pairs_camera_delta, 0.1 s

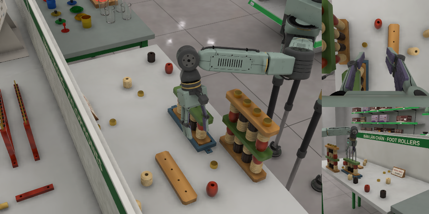R 119 74 1244, 15 92 36, -90 27 -33, 57. Base. Camera 1021, 0 -77 -64

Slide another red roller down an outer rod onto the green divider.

position x=+0 y=+0 z=+0 | base forward=-3 left=+34 turn_left=+0.0
